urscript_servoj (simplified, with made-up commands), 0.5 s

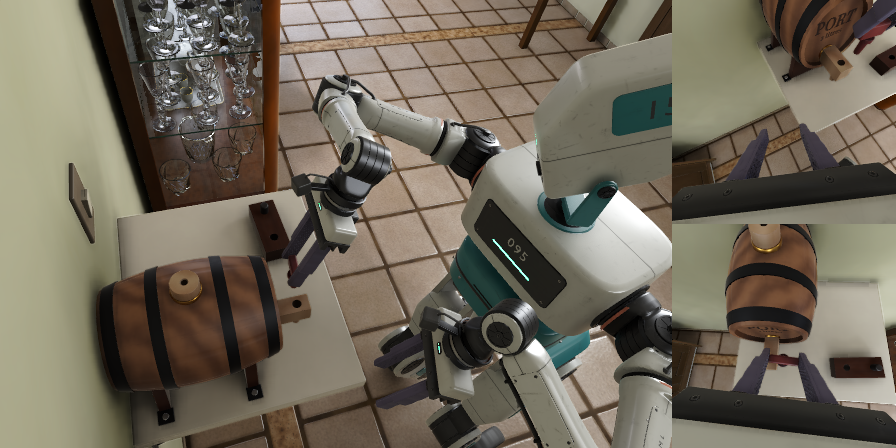R joints 106 40 -75 106 -95 103 81, 506 -177 199, 42 -3 -91, -28 -96 -9, 52. L joints 88 34 -61 120 -102 97 52, 455 69 154, 43 -24 -87, -49 -87 0, 58. Torso joints 308. Base. Camera 747 251 964, -37 -49 -79, -87 49 10
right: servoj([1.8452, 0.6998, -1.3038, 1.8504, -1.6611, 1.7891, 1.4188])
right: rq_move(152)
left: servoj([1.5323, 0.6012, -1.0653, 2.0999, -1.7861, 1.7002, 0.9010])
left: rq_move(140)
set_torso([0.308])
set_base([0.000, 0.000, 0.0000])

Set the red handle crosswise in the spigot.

right: servoj([1.9251, 0.5620, -1.4165, 1.7504, -1.6347, 1.7703, 1.3683])
right: rq_move(172)
left: servoj([1.5300, 0.6027, -1.0658, 2.1017, -1.7875, 1.6979, 0.9008])
